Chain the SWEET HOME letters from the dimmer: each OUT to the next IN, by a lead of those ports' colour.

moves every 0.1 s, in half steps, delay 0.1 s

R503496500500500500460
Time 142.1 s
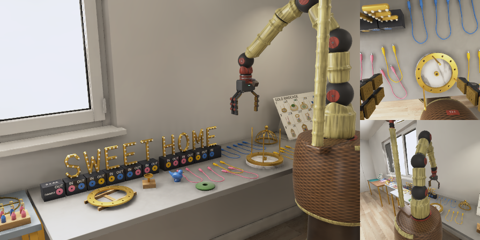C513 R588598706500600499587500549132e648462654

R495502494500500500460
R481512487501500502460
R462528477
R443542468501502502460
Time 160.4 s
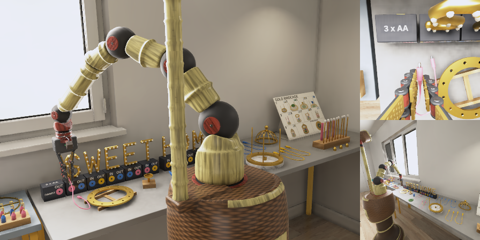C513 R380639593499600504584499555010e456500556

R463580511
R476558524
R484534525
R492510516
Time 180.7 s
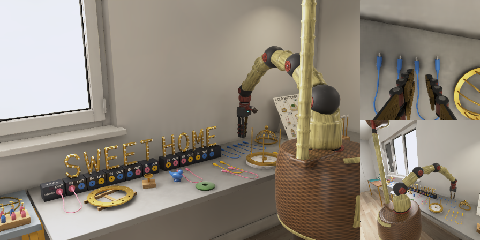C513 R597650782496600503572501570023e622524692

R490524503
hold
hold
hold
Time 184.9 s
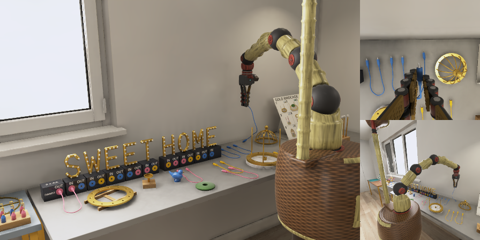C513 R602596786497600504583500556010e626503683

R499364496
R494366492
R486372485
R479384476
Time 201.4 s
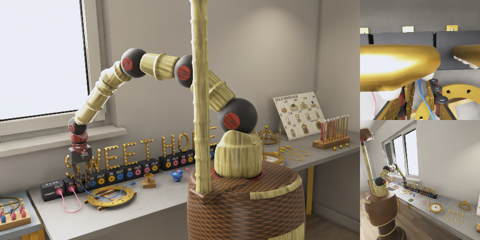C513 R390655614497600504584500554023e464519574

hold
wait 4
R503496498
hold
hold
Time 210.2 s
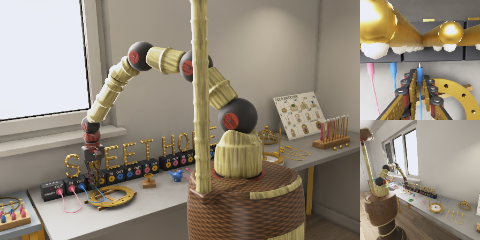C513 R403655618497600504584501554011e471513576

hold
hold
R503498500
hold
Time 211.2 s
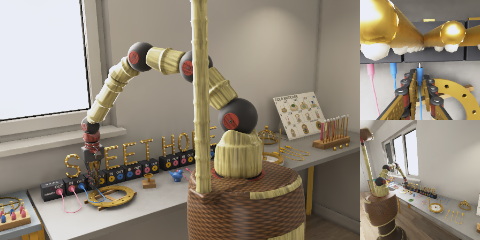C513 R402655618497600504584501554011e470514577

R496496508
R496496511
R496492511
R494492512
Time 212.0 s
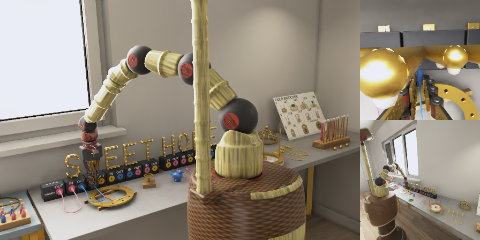C513 R400655621499600503584499554011e469517578

hold
R493490510
R496492505
R500494500
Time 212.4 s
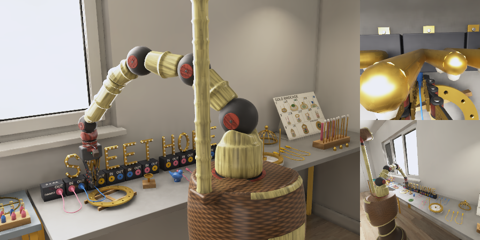C513 R400655621500600503584499554011e468518579

R505496496
R506496495
hold
hold
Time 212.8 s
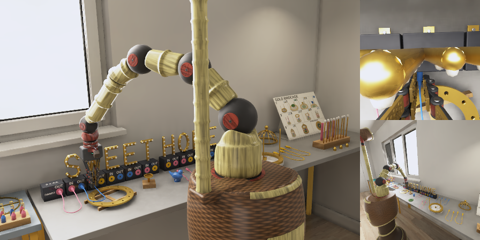C513 R400655621498600504584500554011e469516578

R505494496500500500511
hold
hold
hold
hold
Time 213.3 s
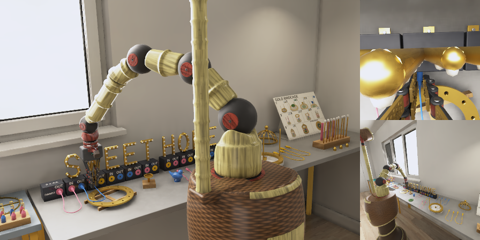C513 R400655621498600504584500554012e469516578

hold
hold
hold
hold
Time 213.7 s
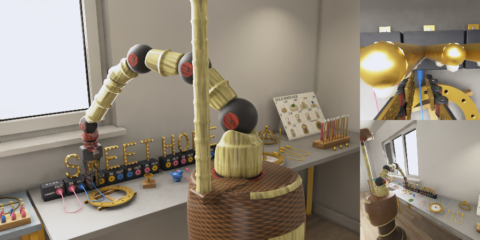C513 R401655621498600504584500554022e469515578

R503496500
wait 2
R506482495
R509466488
R516446478
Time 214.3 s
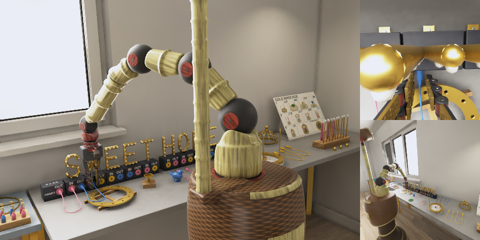C513 R401655621498600504584499554022e470515578

R523436467
R530436457
R531444451
R527460459
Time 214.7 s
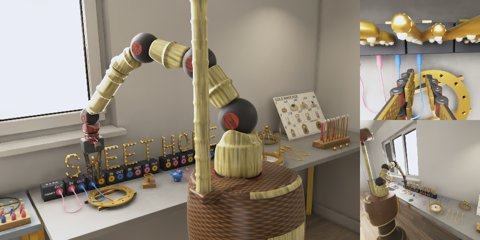C513 R405643615497600505584500554022e475504573

R519472473
R512486486
hold
hold
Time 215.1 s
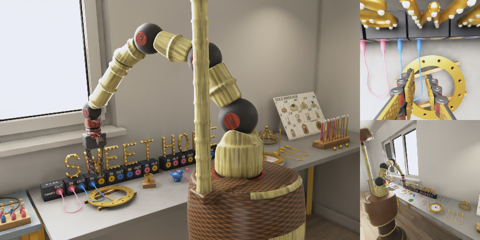C513 R409637608497600505584500554022e478497568

hold
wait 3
R504496499
hold
hold
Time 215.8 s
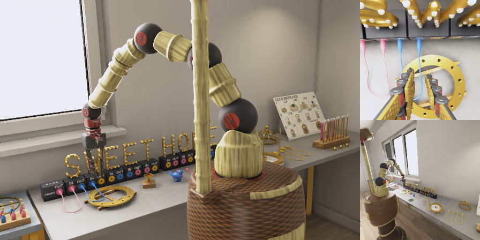C513 R409638608498600504584500554022e478497568

hold
B500496500
B500485500
B501470499
B501455499
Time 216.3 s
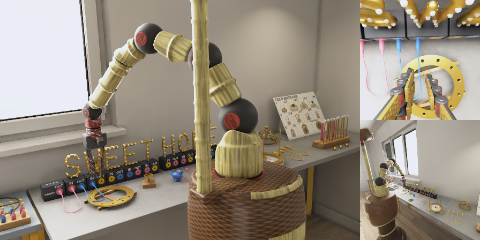C513 R410638609498600505584499554022e480497570

B501445498
R506494501 B501440498
B501442498
B501448499
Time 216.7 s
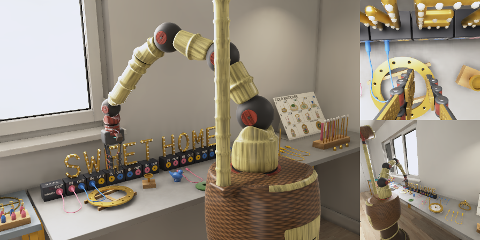C513 R429637622498600504584500554022e498497582

B501459499
B500473499
hold
hold
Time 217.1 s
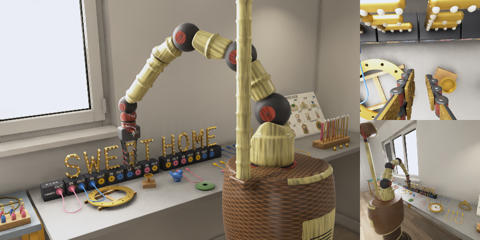C513 R443637632498600504584500554022e512498591

hold
hold
hold
hold
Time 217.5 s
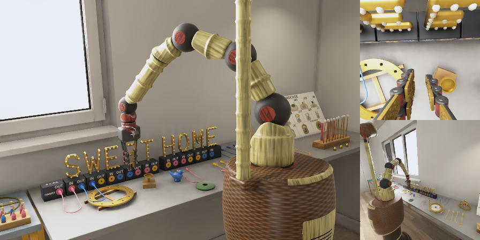C513 R443638631498600504584499554022e512498591

hold
hold
R502476499
R506450501
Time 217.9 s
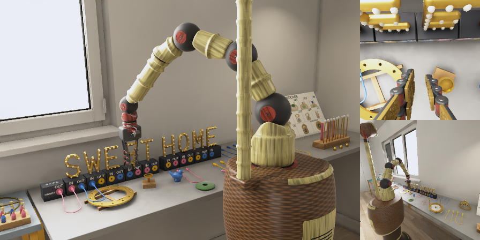C513 R443637632498600504584500554022e513497591

R515414506
R528394513500498500500
R550384525
R572394537
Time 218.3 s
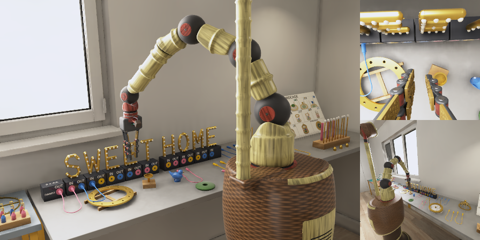C513 R446623633497600504584500554022e519489589

R598418550
R614442558499498498500
R623468564
R626484564
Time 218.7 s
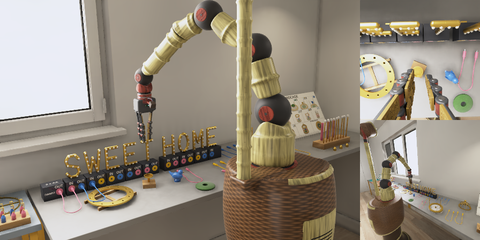C513 R464606642497600504584500555022e535477588

R629496564502498499500
R629498564502498499500
R630498566
R630498566500498497500
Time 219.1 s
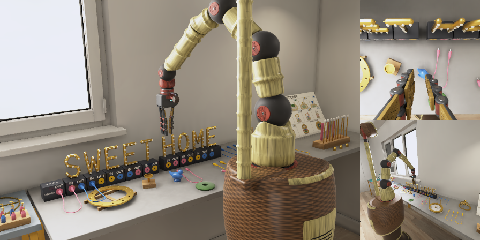C513 R489605655496600504583501556022e548473591

R629498564
R630498563
R629498564
R632498565502498499500
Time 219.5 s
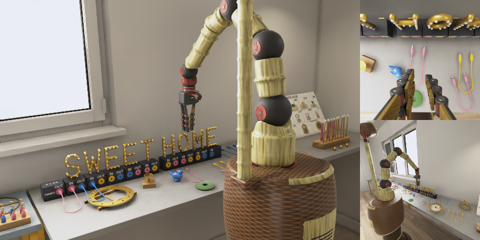C513 R514605668497600504582501557022e559471595

R632498565
R632498565
R629498564500498497500
R629500564
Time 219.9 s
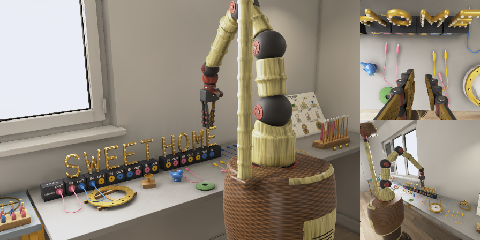C513 R540605682496600504582501558022e569471601

R629500564
R628500563
R628498563502498499500
R628498563
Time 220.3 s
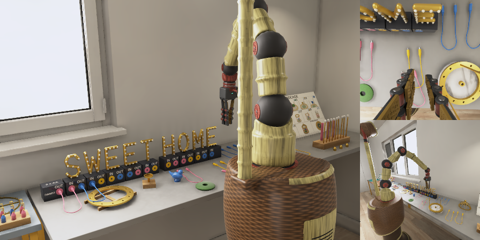C513 R565605695496600503581501559022e578474608

R628498563
R626500564502498496500
R626500564
R625506562
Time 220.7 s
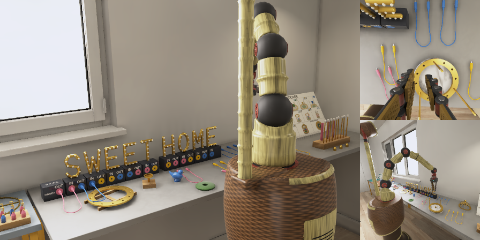C513 R591605708496600504580501560022e589480617

R625518560
R622532559502498499500
R614550555
R603566551502498499500
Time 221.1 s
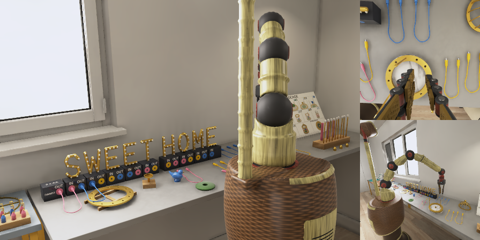C513 R616609721496600504580501561022e601489628

R586584542
R569594533
R550604525503498498500
R536608517
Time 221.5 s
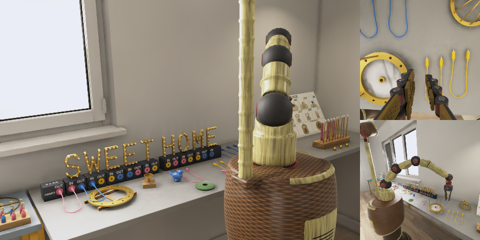C513 R635625730496600503579502561022e611506639

R525612509
R515606506502500499500
R506586501
R500558500502498499500
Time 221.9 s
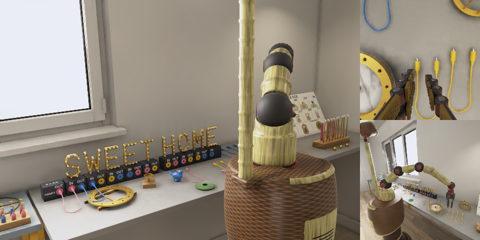C513 R641647734496600503578501562022e616522646

R499526498
hold
hold
hold
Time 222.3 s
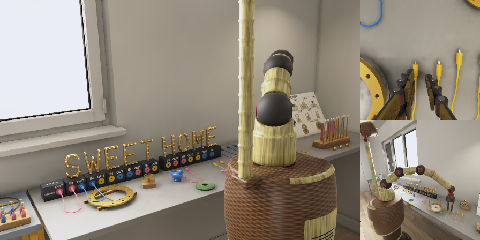C513 R641655734496600504578500563022e617527648

hold
R498498497
hold
R498496497
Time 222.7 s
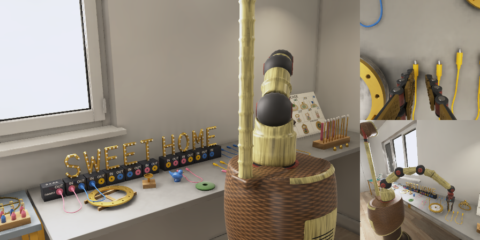C513 R641655734496600504578500563022e617527648

R498496497
hold
hold
R491510495500504500500
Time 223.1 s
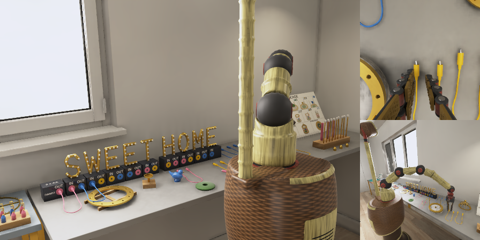C513 R641656734496600504578500563022e617527648

R484524492502508499500
R484534492
R493528498
R499516498
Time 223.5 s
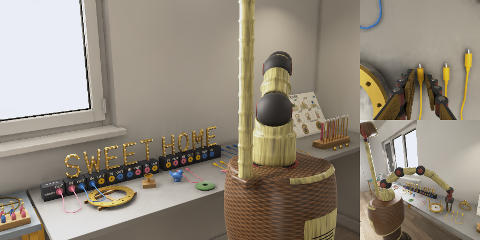C513 R638661733497600504580500560022e615529649

hold
R500506497500500500478
hold
hold
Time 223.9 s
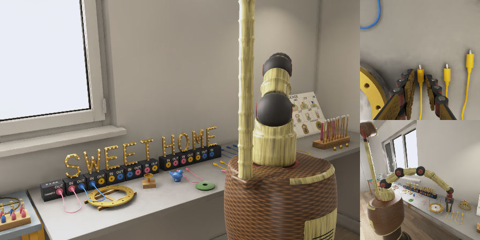C513 R638661733497600503580500560022e615531650

hold
hold
hold
hold
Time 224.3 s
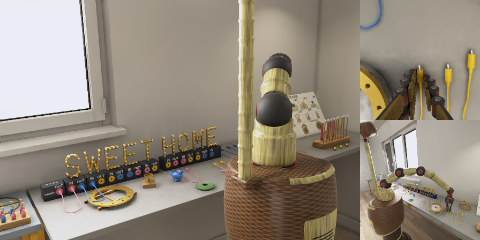C513 R638662733497600503580501560011e615531650

R503504498503500500500
hold
hold
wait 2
R503492498
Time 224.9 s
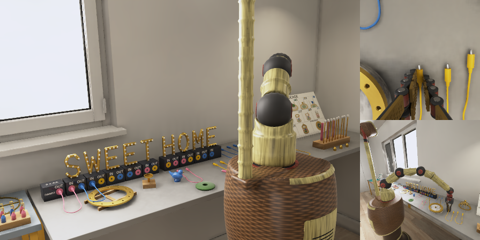C513 R638662733496600503580501560011e616531650

R503476498
R502446499
R498414501
R497386515500502500500
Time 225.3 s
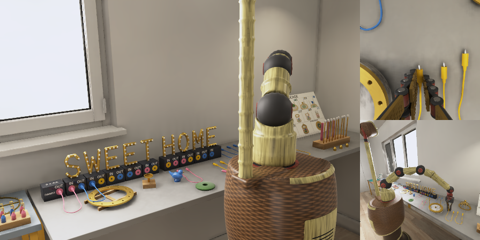C513 R639656734497600505580500560010e615528648

R495372529500504500500
R497366548499504498500
R497366561499506498500
R496364566498506501500
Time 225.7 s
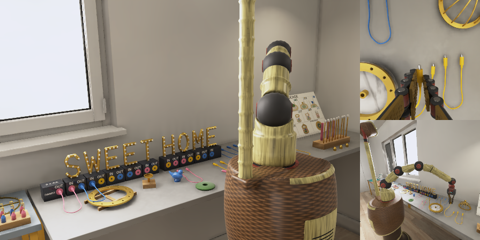C513 R638630741498600505582499558010e613517646

R494364563500506503500
R495364552500504500500
R496364536502504499500
R496364518
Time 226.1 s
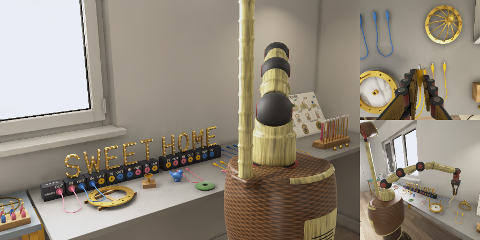C513 R637604754497600504583500555010e612519649

R497362502
R495364487
R490364477
R480364468498502501500
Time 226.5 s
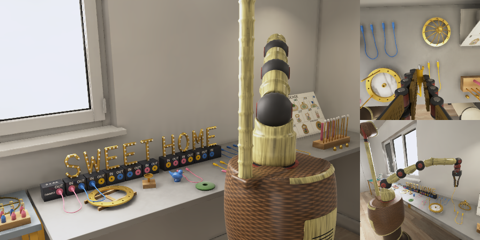C513 R636576754498600505584499554010e611516649

R470364462
R458366456
R449368451
R438370447
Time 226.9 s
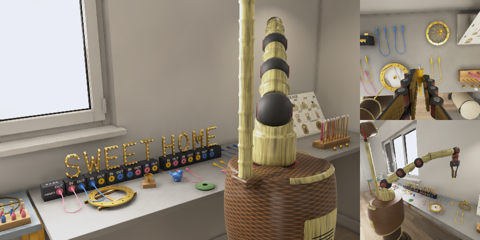C513 R630549748497600505584500554010e609508646

R431374445
R422394449
R416418457
R405448470
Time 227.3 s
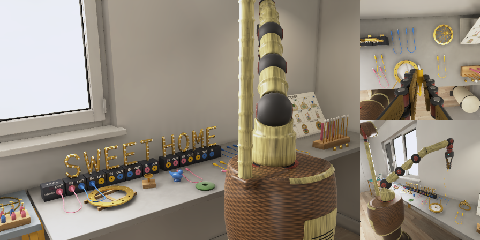C513 R616526739497600505584500554010e602497641

R398472476
R386490467
R379492452
R374492436
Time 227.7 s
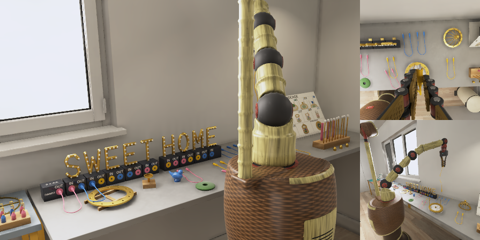C513 R595521734498600504584500554010e592487634

R375492430
R375496430
R375498435
R374498436
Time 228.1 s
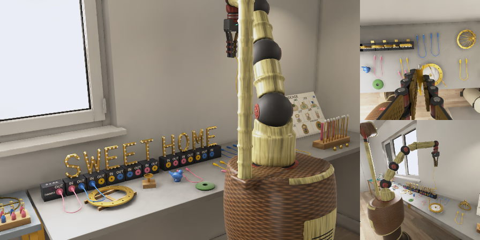C513 R569520720498600505584499554010e581472617

R373496434
R372494430
R372494430
R373494432501498502500
